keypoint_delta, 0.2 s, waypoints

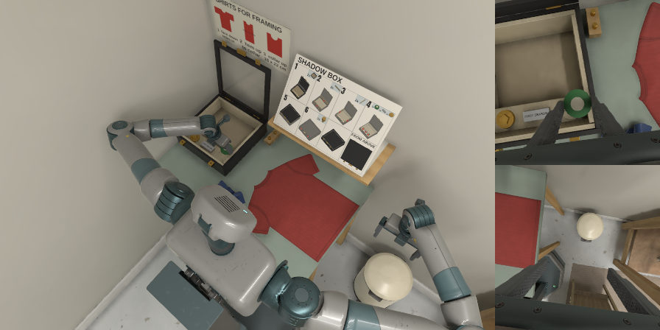R 411 1286 381, 0 100 0, 78 0 -63, 128. L -231 1437 918, 15 97 17, 75 0 -66, 58. Base. Camera 1565, -8 87 49, 100 9 0

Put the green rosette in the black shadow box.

R500500499500499502500500502 L470510500491500505509500495 B500500500
